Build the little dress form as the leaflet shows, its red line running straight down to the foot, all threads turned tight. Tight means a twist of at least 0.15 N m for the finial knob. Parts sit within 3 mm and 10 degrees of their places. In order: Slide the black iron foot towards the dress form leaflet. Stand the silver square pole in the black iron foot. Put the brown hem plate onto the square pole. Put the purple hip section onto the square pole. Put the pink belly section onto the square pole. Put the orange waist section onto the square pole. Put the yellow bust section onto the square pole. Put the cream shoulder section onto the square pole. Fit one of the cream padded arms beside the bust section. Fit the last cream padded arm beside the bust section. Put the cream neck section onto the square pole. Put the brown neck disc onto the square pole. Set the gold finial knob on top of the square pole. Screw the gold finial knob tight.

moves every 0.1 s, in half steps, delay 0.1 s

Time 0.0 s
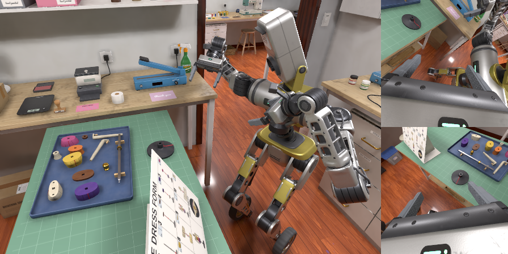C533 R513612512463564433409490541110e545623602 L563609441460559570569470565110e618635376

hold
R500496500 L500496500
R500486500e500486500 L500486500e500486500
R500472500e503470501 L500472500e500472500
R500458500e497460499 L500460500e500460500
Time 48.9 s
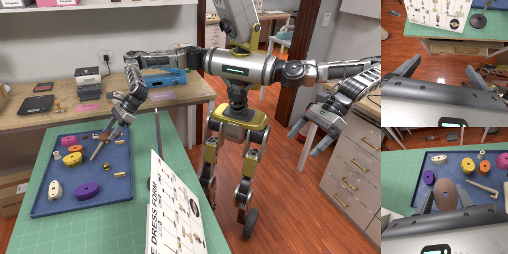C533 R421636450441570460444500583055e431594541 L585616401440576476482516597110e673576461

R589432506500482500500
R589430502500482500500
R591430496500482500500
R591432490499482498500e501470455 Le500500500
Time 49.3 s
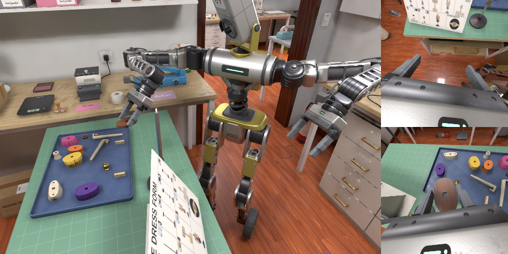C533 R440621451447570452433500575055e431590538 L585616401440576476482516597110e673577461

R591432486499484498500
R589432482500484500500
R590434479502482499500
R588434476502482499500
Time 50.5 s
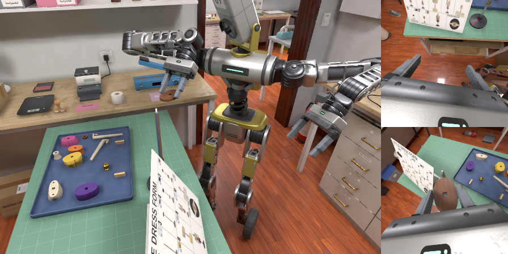C533 R481591441461570440416501555055e441566509 L585616401440576476482516597110e673577461

hold
hold
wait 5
R485498478
R470498457
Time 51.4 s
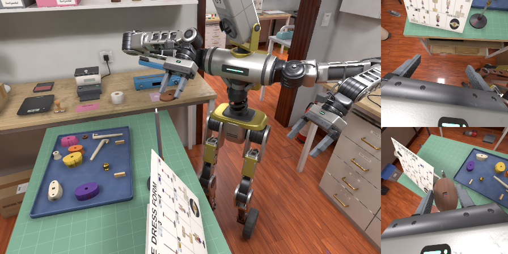C533 R480591440462570440416501554055e440566509 L585616401440576476482516597110e673577461

R461498441
R457498438
R467502449
R478508468
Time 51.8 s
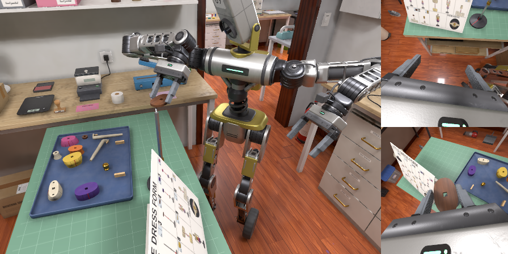C533 R472591428462571440416501555055e441569507 L585616401440576476482516597110e673577461

R490516485
R496520495
R500524500
R500524500
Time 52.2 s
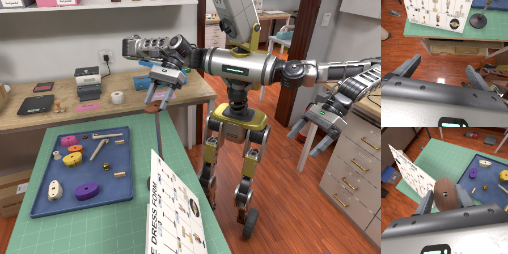C533 R470594425462570440416501555055e440571506 L585616401440576476482516597110e673577461

R500530500
R501540502
R500558500e495518503
R500572500
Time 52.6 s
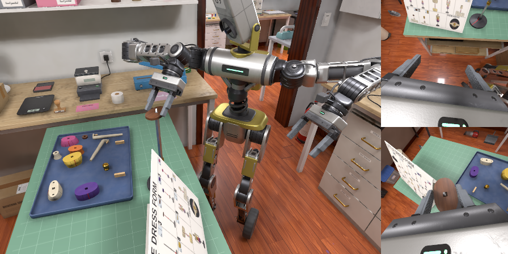C533 R470602425461570440416501555055e439575506 L585616401440576476482516597110e673577461

R500582500
R500586500
R500588500
R501588502
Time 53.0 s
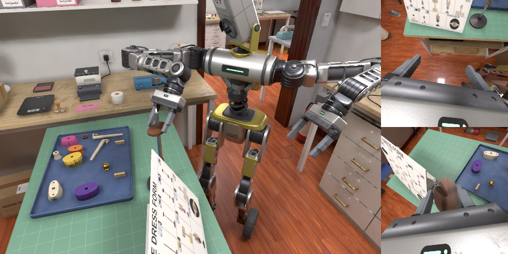C533 R470620425462570440416501555055e438584506 L585616401440576476482516597110e673577461

R501586502e500540496
R500584500e501534493
R502578499
R502568499
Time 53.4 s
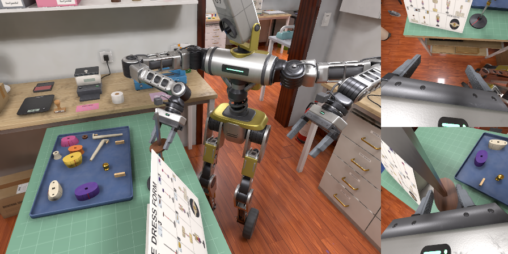C533 R470639425461570440416500555055e438592505 L585616401440576476482516597110e673577461

R500548500
R500532500
R500514500
hold
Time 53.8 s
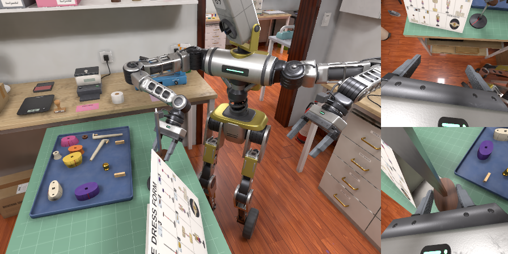C533 R470648425461570440416501555055e438596505 L585616401440576476482516597110e673577461

hold
hold
R500500500500500500514
hold
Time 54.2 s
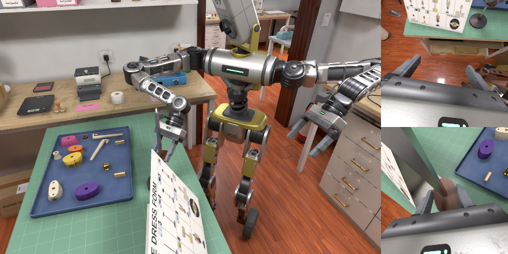C533 R470648425462570440416501554055e438596505 L585616401440576476482516597110e673577461

hold
hold
hold
hold
R510480515
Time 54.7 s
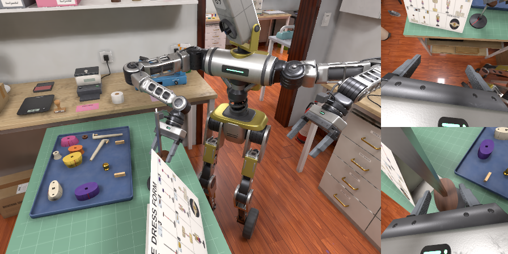C533 R470649425462570440416501554069e438596505 L585616401440576476482516597110e673577461

R520460533
R529448552
R528452568500504500500e492474515
R489476574500508500500e483480544
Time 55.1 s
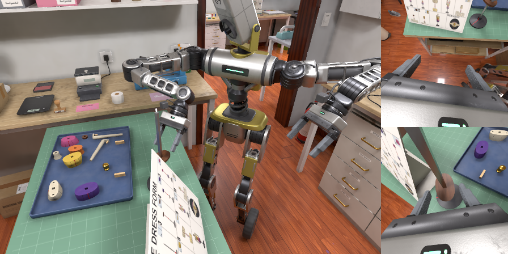C533 R476639435461570440417501555069e437592507 L585616401440576476482516597110e673577461

R441504572503514501500
R410522557502518499500
R400532537500518500504
R395534512500518500500
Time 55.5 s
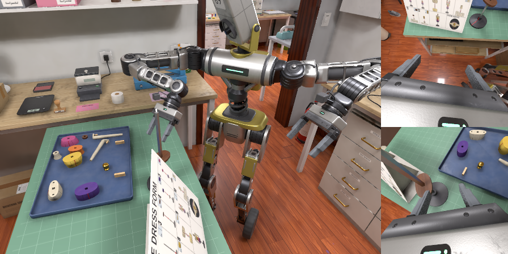C533 R459642447455570445424501564071e432593526 L585616401440576476482516597110e673577461

R396536496500518500505e497504544
R397536480501518502500
R401538470501516502503
R407538458500516500500
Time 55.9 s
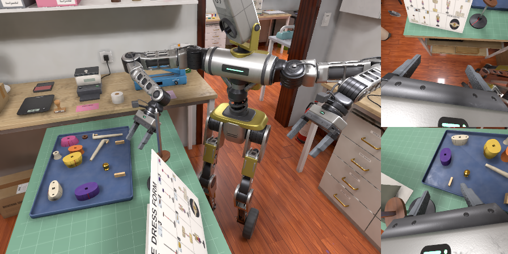C533 R437650444448570452433500574079e431595531 L585616401440576476482516597110e673577461

R411536449500516500500
R416534440500514500500e507510450
R421534436500514500500e512510437
R424532430500514500500e517514430
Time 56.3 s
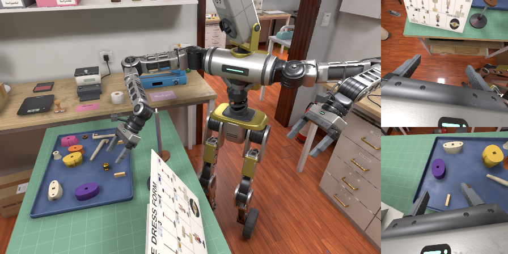C533 R418658432442571459442500581079e433597521 L585616401440576476482516597110e673577461

R430532427500514500500e525520422
R440528431500512500500e530522424
R455522437500508500500e533520429
R469516453498506501500
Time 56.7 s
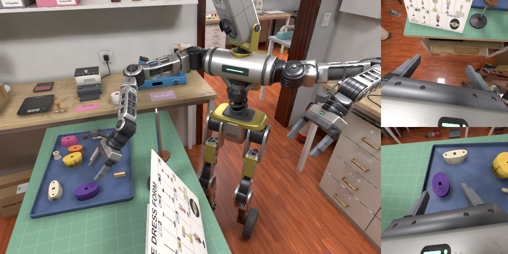C533 R404664418439571465449499586079e439602505 L585616401440576476482516597110e673577461

R483510468498504501500
R494504483
hold
hold
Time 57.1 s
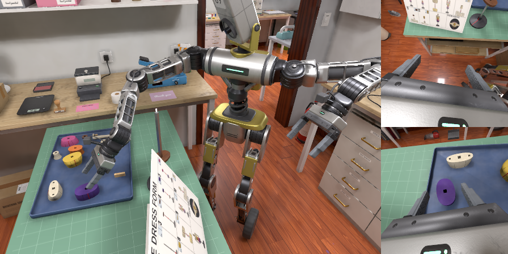C533 R401666414438571465451500587079e442603500 L585616401440576476482516597110e673577461

hold
hold
R494522496
R488544493
R486556489500502500500
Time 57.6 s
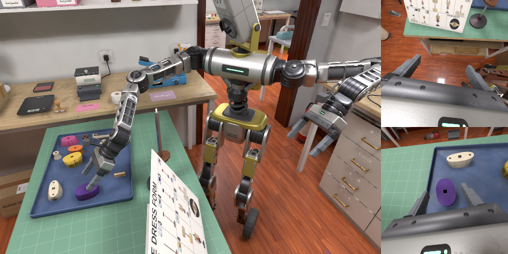C533 R400669413438571465451500587079e442604500 L585616401440576476482516597110e673577461

R488552488
R489542492
R491530495
R496516497
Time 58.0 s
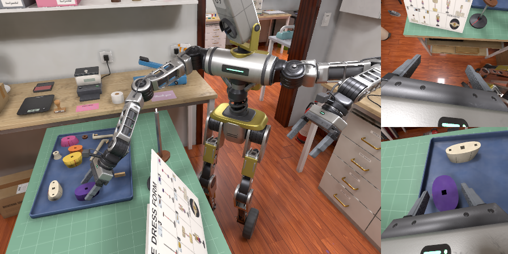C533 R397680411438570466452500588079e449612494 L585616401440576476482516597110e673577461

hold
hold
R498500501500500500475
R498500501
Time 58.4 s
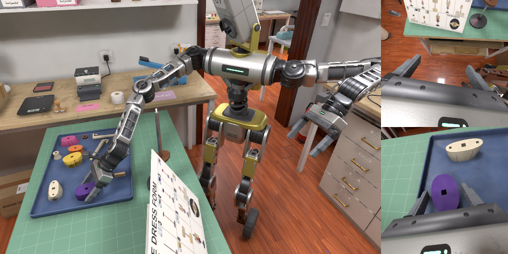C533 R397680411438570466451500587073e449612493 L585616401440576476482516597110e673577461

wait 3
R500500500500500500495
hold
hold
R500478500
R501452502
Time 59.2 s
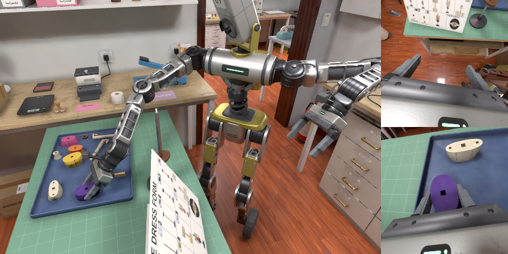C533 R397680411438571466451500587057e448611494 L585616401440576476482516597110e673577461

R505428511
R511418523499498498500
R520420546499494498500e449446569
R531432565502490499500
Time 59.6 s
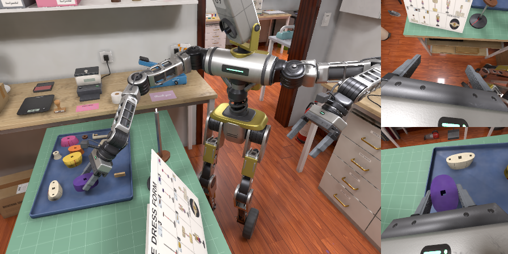C533 R399664414439571464450501587057e439601504 L585616401440576476482516597110e673577461

R540440574502490499500
R544440574500490500500
R550440572500490500500
R554438567500488500500
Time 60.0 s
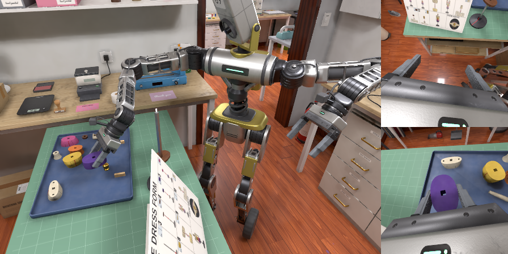C533 R408651430441570460444500583057e432594524 L585616401440576476482516597110e673577461

R558436561502488499500
R562436555502488499500e495472560 Le500500500
R567436548502488499500
R571434542500488500500
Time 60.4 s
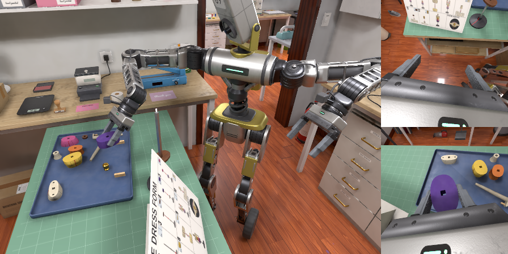C533 R421637443445570455437500577057e431589538 L585616401440576476482516597110e673577461

R575434533500488500500
R579434526502486499500
R581434521502486499500
R582432514500488500500
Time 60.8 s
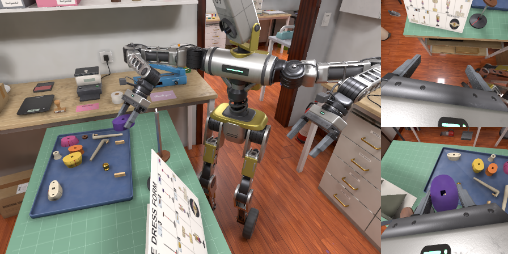C533 R437622450450571450429500571057e431585541 L585616401440576476482516597110e673577461

R585434506500488500500e502466468
R588436498501488497500e505456455
R588436494502488499500
R588438489500488500500
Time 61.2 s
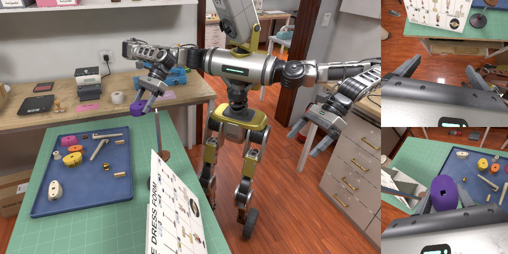C533 R455608451455571446424500564057e432576532 L585616401440576476482516597110e673577461

R587440483500488500500
R585442479500488500500
R578450478500490500500
R566458480499492498500e530456448
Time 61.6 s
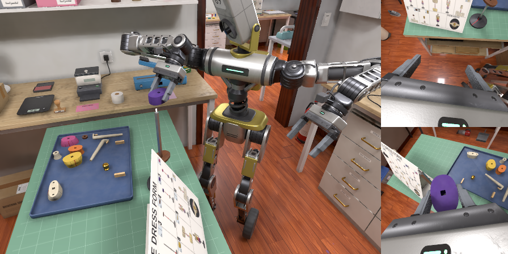C533 R474595448459571442418500557057e438566517 L585616401440576476482516597110e673577461

R546470485499494498500
R526482490500496500500
R511492495
hold
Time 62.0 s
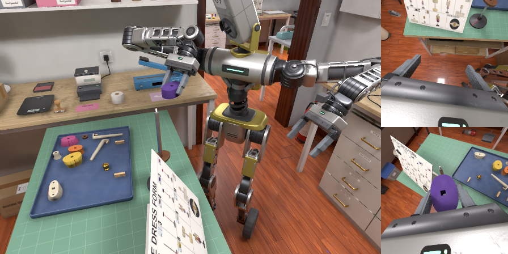C533 R483590445462571441416500554057e441562512 L585616401440576476482516597110e673577461

hold
R500500500
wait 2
R485500478
R470500455
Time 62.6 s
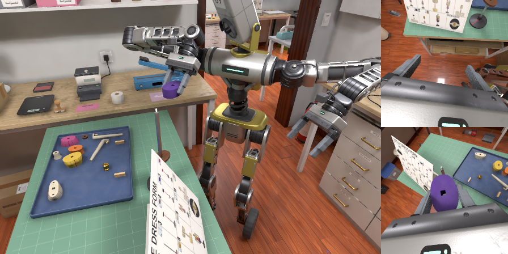C533 R482589443462571441416500554057e441562511 L585616401440576476482516597110e673577461

R457500434
R451500426
R456502435
R467504449
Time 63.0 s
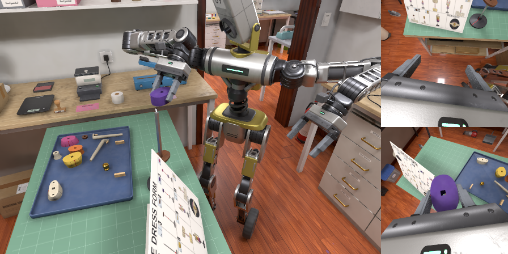C533 R472590429462571441416500554057e441566508 L585616401440576476482516597110e673577461

R482510471
R492518488
R498522496
R500524500e497504504
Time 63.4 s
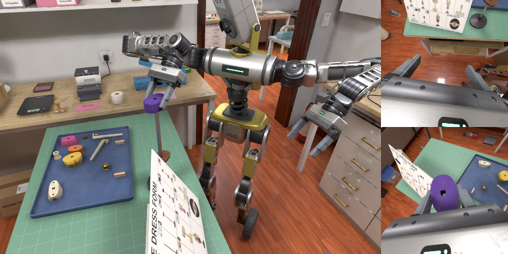C533 R470593425462571441416500554057e441568507 L585616401440576476482516597110e673577461

R500526500
R500530500
R501548502
R501566502
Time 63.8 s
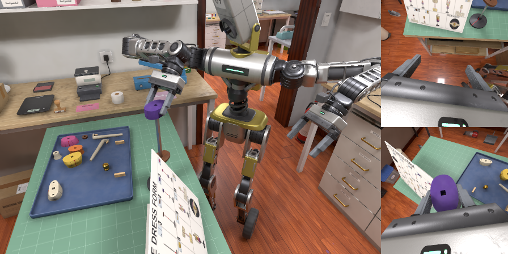C533 R470599425461571441416500554057e440569507 L585616401440576476482516597110e673577461

R500578500
R500586500
R500588500e496536495
R500588500
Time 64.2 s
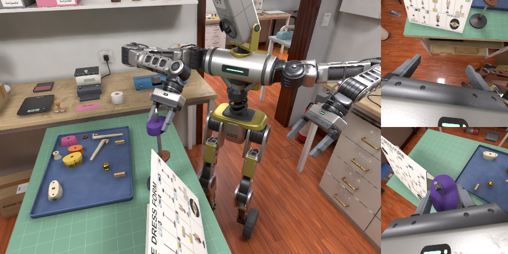C533 R470619425461571441416500554057e438579506 L585616401440576476482516597110e673577461

R500588500
R500588500
R501580502
R503570501e501530493
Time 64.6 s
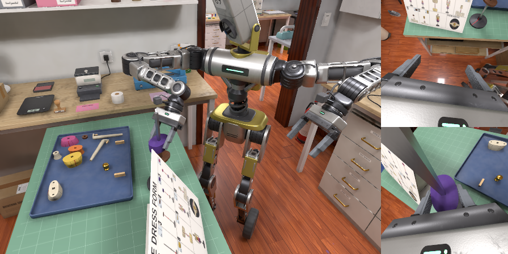C533 R470636425462571441416500554057e438586505 L585616401440576476482516597110e673577461

R502550499
R500530500
R500514500
hold
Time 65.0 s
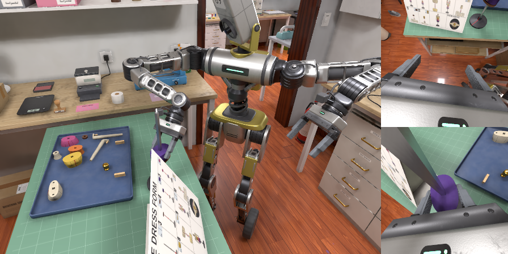C533 R470646425462571441416500554057e438592504 L585616401440576476482516597110e673577461

R500500500
hold
hold
R500500500500500500514
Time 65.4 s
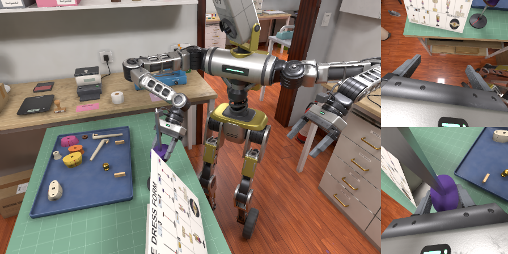C533 R470646425462571441416500554057e438592504 L585616401440576476482516597110e673577461

hold
hold
hold
hold
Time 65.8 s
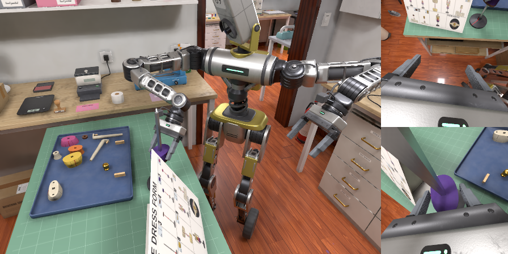C533 R470646425462571441416500554071e438592504 L585616401440576476482516597110e673577461

hold
R509480514
R519460531
R529448551
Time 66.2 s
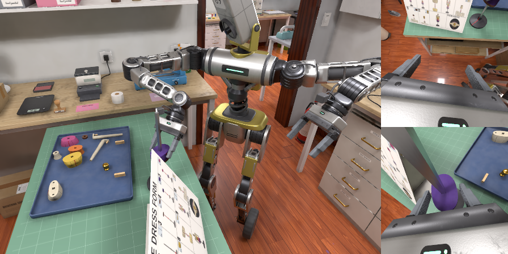C533 R472641428462571441416500554071e438590505 L585616401440576476482516597110e673577461

R528446564500502500500
R490450562500506500500e485470543
R444456554500510500500
R414464548502514499500
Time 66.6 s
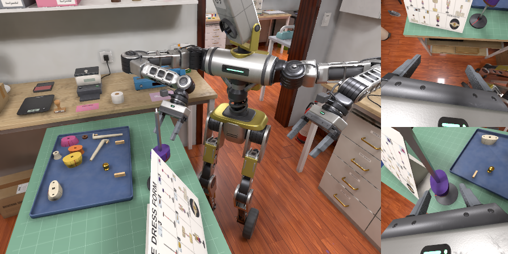C533 R472632439460570441418500557071e436586510 L585616401439576476482516597110e673577461

R404470546502514499503
R403476544500514500500
R403480544500514500500
R401484543500514500500
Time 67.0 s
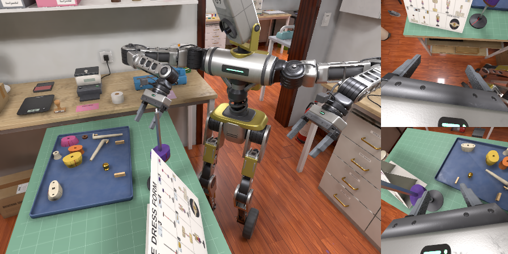C533 R449625450454571447425500566074e431585537 L585616401439576476482516597110e673577461

R399490544500516500500
R400498546501516502500
R402502545501514502500
R401508543500514500500
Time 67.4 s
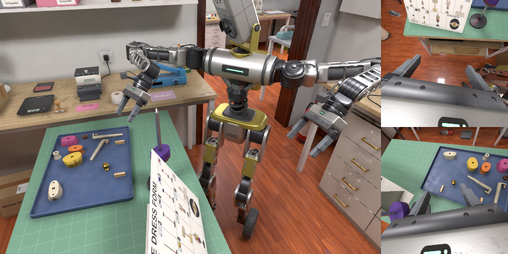C533 R427624460448571452432500574074e433588555 L585616401440576476482516597110e673577461

R402514545500514500500
R403520544500514500500
R405526543498514501500
R407532542498514501500
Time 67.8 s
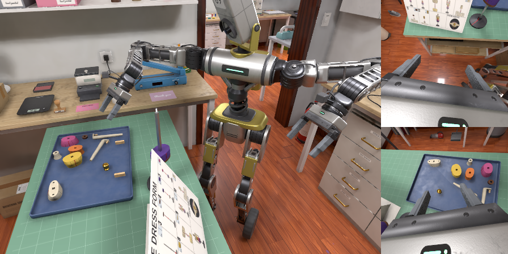C533 R406628469444571458440501580074e436590565 L585616401440576476482516597110e673577461

R407536542501514502503
R409542541501514502500
R413546540500514500500
R415550541500514500500
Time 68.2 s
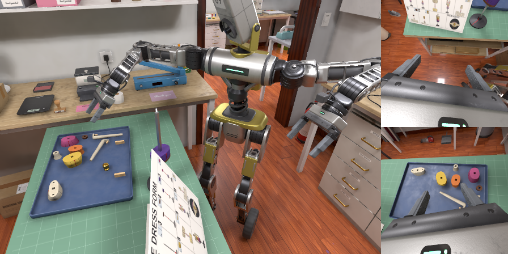C533 R386637478439571464449500586077e437591568 L585616401440576476482516597110e673577461

R416554538500512500500
R418558537500512500500
R421562538500512500500
R423564534500512500500e488504470
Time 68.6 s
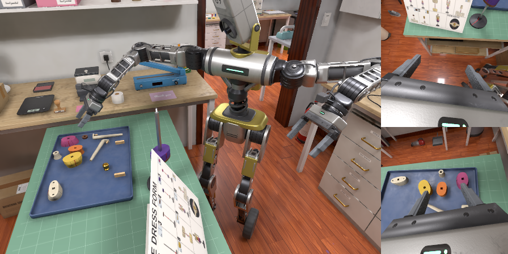C533 R368650487436571470457500590077e436592564 L585616401440576476482516597110e673577461

R427564533500510500500e486504462 Le498494501
R434560529500510500500e487506460
R443548525499508503500
R461536516501506502500
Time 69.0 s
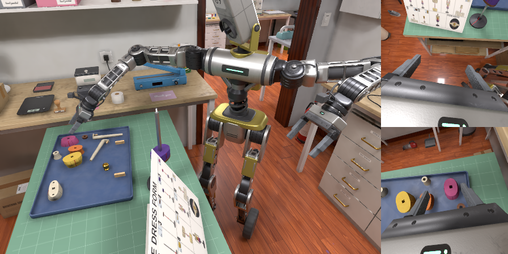C533 R353662493434571474464500593077e433594556 L585616401440576476482516597110e673576461

R477522511500504500500
R491510504
R498504501
hold
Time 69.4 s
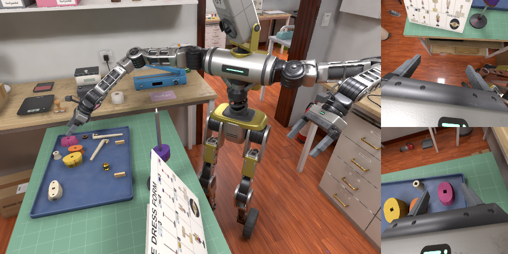C533 R350666495434571475465500594077e433595553 L585616401440576476482516597110e673576461

hold
hold
R494522496
R488544493
R485556492
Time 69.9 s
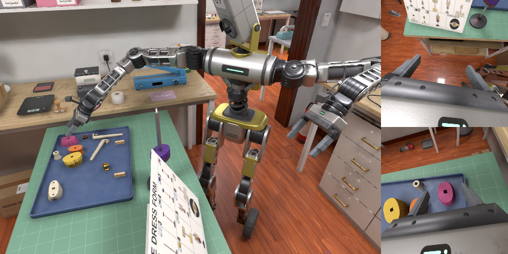C533 R349669494434571475465500594077e432597549 L585616401440576476482516597110e673576461

R486554493500502500500
R488544494
R491530495
R495516498
